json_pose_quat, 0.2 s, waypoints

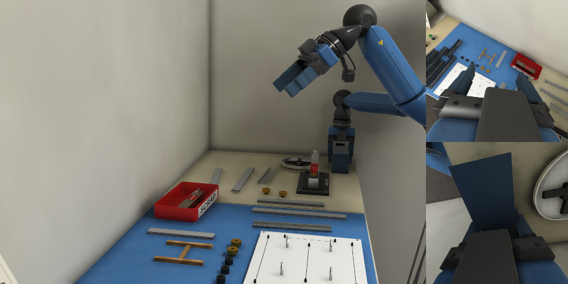R 404 -340 29, 0 0 -100, 99 11 0, 62. L 480 409 371, 68 33 -66, 44 -90 0, 94. Base. Camera 266 1574 497, 31 -93 -21, -95 -32 0
{"right": {"position": [0.404, -0.340, 0.029], "rotation": [0.000, -0.668, -0.744, 0.000], "gripper": 0.062}, "left": {"position": [0.480, 0.409, 0.371], "rotation": [0.093, -0.888, -0.204, -0.402], "gripper": 0.094}, "base": [0.000, 0.000, 0.000]}

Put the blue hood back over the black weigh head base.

{"right": {"position": [0.404, -0.339, 0.029], "rotation": [-0.001, -0.671, -0.741, 0.000], "gripper": 0.052}}
